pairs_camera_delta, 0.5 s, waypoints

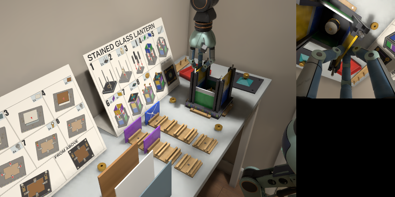R 199 -117 953, 6 82 57, -79 -30 53, 2, tips 0 -10 147, 7 5 146, -6 5 146. Base. Camera 1396, -3 -81 -58

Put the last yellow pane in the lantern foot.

position x=+0 y=+1 z=+1 grip=+14 thumb thumb_x=+0 thumb_y=-6 thumb_z=-1 index index_x=+7 index_y=+3 index_z=+1 middle middle_x=-7 middle_y=+3 middle_z=+0 | base forward=+0 left=+0 turn_left=+0.0
